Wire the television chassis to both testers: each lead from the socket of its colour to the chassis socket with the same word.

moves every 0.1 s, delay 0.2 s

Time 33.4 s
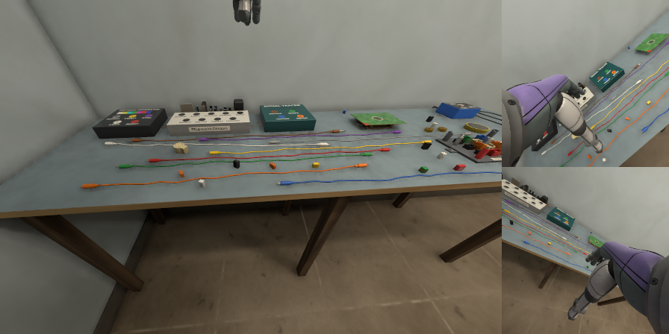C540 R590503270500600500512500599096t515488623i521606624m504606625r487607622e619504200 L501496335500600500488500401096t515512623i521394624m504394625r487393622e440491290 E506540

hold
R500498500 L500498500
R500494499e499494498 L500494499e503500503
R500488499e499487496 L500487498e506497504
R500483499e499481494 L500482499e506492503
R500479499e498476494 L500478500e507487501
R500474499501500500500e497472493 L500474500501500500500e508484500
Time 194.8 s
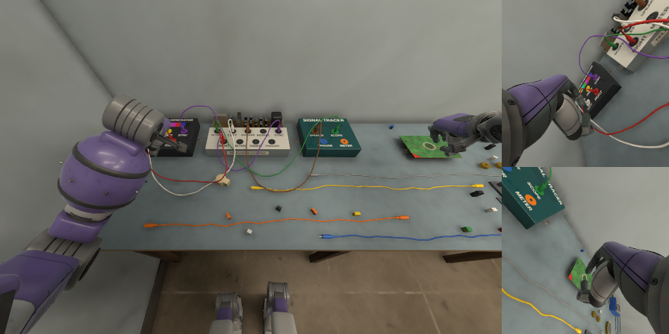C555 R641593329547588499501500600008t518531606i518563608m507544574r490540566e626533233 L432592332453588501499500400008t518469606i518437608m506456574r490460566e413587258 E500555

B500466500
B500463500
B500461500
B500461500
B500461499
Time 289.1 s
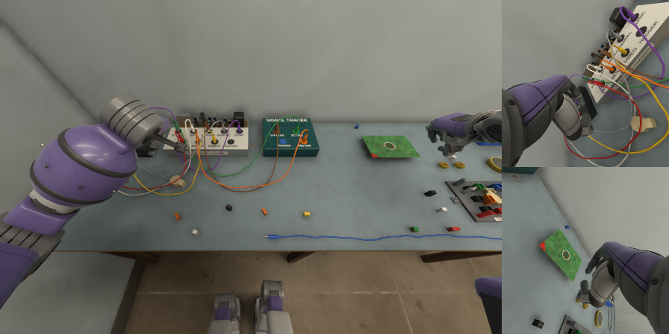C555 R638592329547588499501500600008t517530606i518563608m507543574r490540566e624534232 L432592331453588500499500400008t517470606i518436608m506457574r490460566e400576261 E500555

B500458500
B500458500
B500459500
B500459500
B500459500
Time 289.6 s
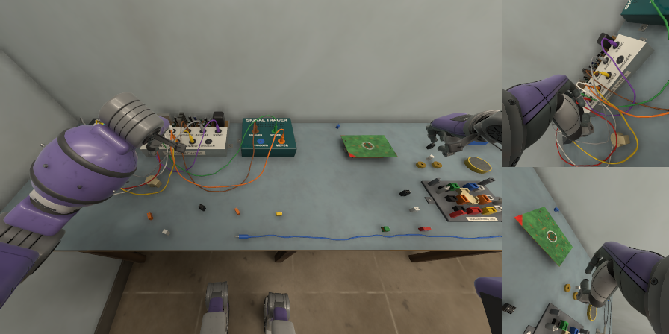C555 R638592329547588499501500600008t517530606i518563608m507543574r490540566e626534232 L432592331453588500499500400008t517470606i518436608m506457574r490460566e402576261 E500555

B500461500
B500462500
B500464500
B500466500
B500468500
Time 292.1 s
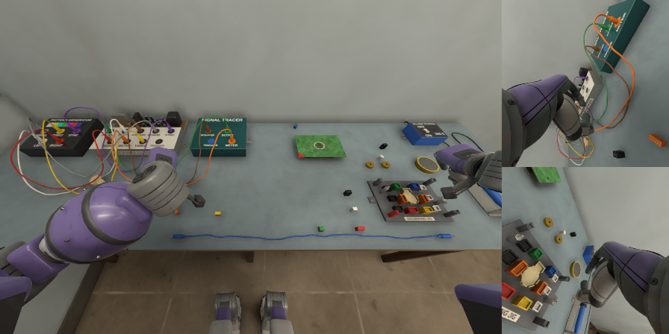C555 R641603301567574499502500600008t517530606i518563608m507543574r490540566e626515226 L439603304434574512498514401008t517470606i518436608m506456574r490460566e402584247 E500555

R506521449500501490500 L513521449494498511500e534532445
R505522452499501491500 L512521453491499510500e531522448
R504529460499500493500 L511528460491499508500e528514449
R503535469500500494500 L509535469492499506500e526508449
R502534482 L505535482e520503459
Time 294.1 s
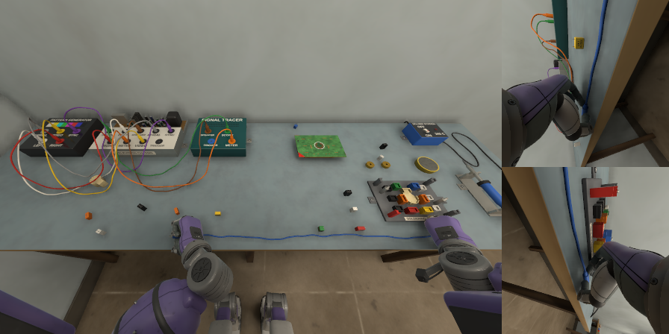C555 R645630275579561498503500600008t517530606i518563608m507543574r490540566e627532226 L445630277422562501499500400008t517470606i518437607m506456574r490460566e426598204 E500555

Rt501504500i501495500 Lt501495500i500504500
hold
Rt501504500i501495500 Li501505500
Ri500495500
Rt500502500i500495500 Li501505500
Rt500499499i500499499 Lt500498500
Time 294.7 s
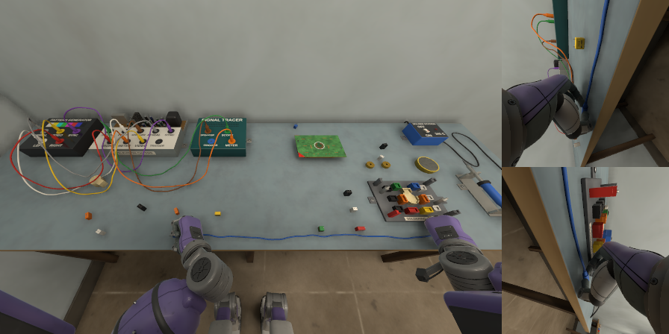C555 R645630275579561498503500600002t517535606i518559608m507544574r490540566e627532226 L445630277422562501499501400002t517465606i518440608m506456574r490460566e426598204 E500555

Rt501502498i501496497m500500498r500500498 Lt500503500i500505500
Rt501506496i501493495m500500497r500500497 L500502499t500501499i500502499
Rt501508496i501492496 Lt501497497i501505497m500500498r500499498
Ri502491497m500500497r500500497 Lt502491496i502509495m500500497r500500497
Rm500500497r500500497 Lm500500497
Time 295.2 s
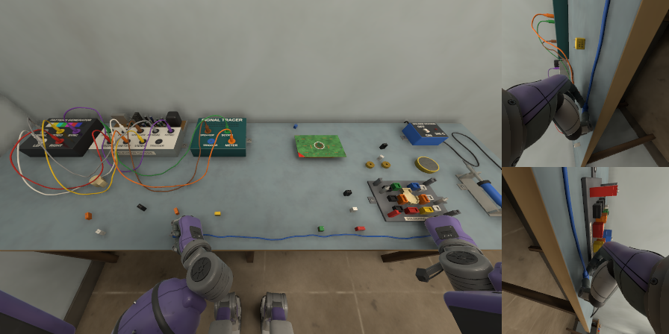C555 R645630275579561498503500600001t517535605i518558607m507544571r490540563e627532226 L445630277422562501499500400001t517465605i518442607m506457573r490460565e426598204 E500555

Rt501508497i502491496m500500497 Lt501492497m500500497r500500497
Rm500500497r500500497 L501502499m500500497r500500497
Lm500500497
Ri501490495m500500497r500501497 Lm500500497r500499497
R499502499 Li501509496m500500497
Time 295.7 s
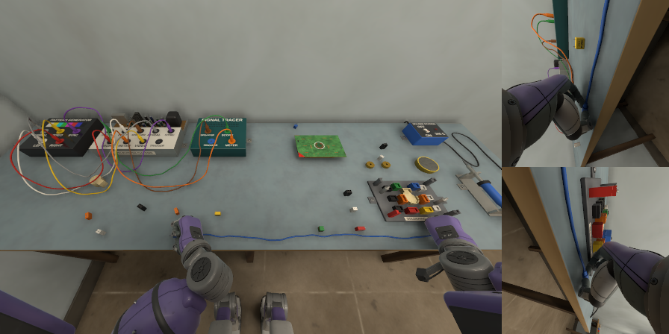C555 R645630275579561498503500600000t518535606i519558608m507544567r490540559e627532226 L445630277422562501499500400000t517464605i519442607m506456568r490460560e426598204 E500555

R499499499m500500497r500501498 L500498499
R499493499501500500500 L501493499500500500500m500500497r500499498
R498482499505500500500i501492496m500501498r500501499 L502482499505500500500t501493497i502508496r500499498e507499490
R497471500509500500500t501505498i501495498r500501499 L504471500509500500500t500496498i501505497m500499498r500499498e510498486
R497461503512500500500t501504498i501496498 L504462503512500501500t500497499i501504498r500499499e503499496
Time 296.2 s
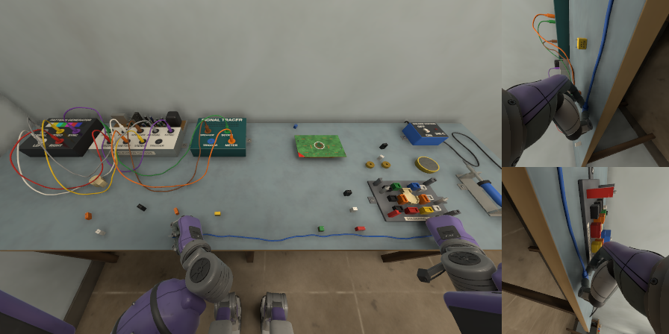C555 R644625275579561500503496600001t518535606i518557608m507544563r490542557e627529225 L446626277422562503499504400000t518465606i519442608m506456564r490458557e426598203 E500555

R497457509513500500500r500501500 L503457510513500501500e501502507
R497466523512500500500t500505498i501495497r500501500 L501466523512500501500t501496498e506507513
R499477533511500500500t500504498 L500477532511500500500t500497498
R500490525507500500500 L500489525507500500500
R501496511i501496498 L500496511
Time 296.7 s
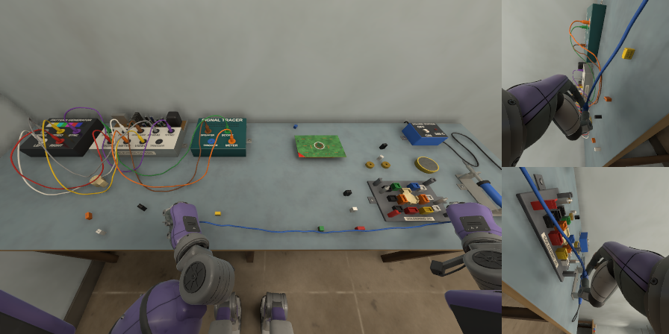C555 R643610283579560512503477597002t518535606i519557608m507545563r490543556e626519225 L447610286422560515499523403001t518465606i519442608m506455563r490457556e430600206 E500555

R500499501501500500500 L500500501501500500500
hold
hold
hold
hold
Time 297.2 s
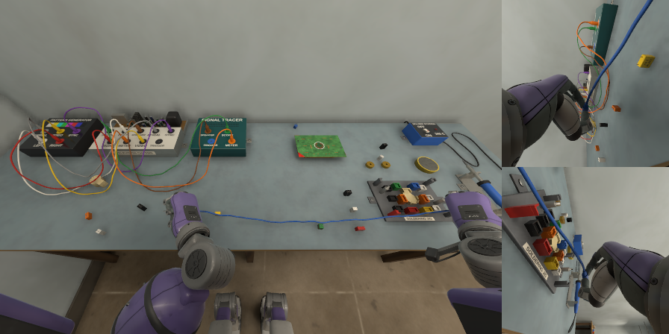C555 R643609286579560514503474597002t518535606i519557608m507545563r490543556e626520225 L447609288422560517499526403001t517465606i519442608m506455563r490457556e430600208 E500555

hold
hold
hold
hold
hold
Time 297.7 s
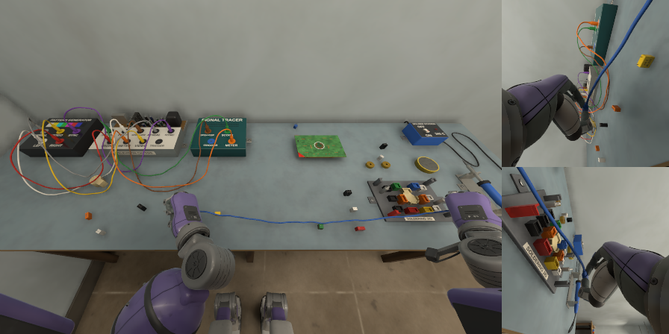C555 R643609286579560514503474597002t518535606i519557608m507545563r490543556e626520225 L447609288422560517499526403001t517465606i519442608m506455563r490457556e430600207 E500555

hold
hold
hold
hold
hold
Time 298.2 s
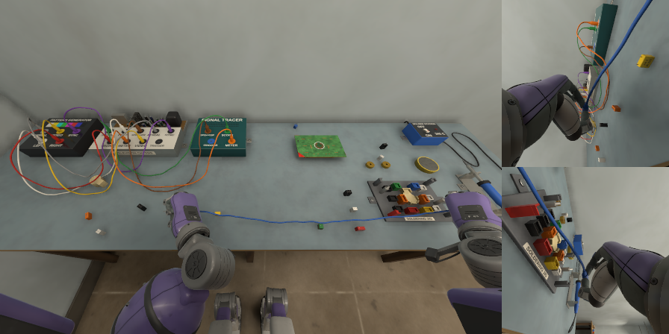C555 R643609286579560514503474597002t518535606i519557608m507545563r490543556e626520225 L447609288422560517499526403001t517465606i519442608m506455563r490457556e430600207 E500555

hold
hold
B500503500
B500508500
B500514500
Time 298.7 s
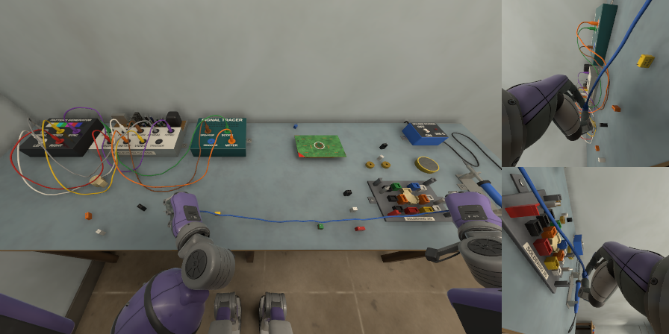C555 R643609286579560514503474597002t518535606i519557608m507545563r490543556e626520225 L447609288422560517499526403001t517465606i519442608m506455563r490457556e430600207 E500555

B500520500
B500525500
B501529500
B501532500
B500536501
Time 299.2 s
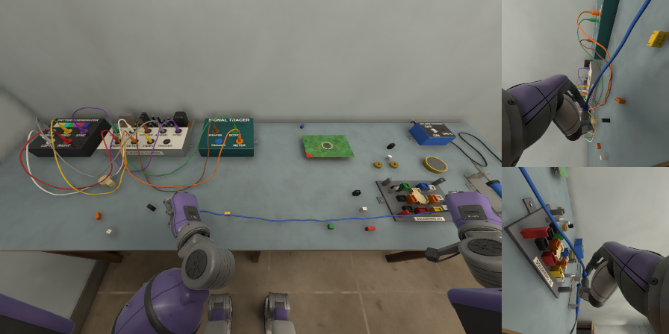C555 R643609286579560514503474597002t518535606i519557608m507545563r490543556e626520225 L447609288422560517499526403001t517465606i519442608m506455563r490457556e430600208 E500555

R499500500 B500538501
B500539500
B501539500
B501538500
B500536500
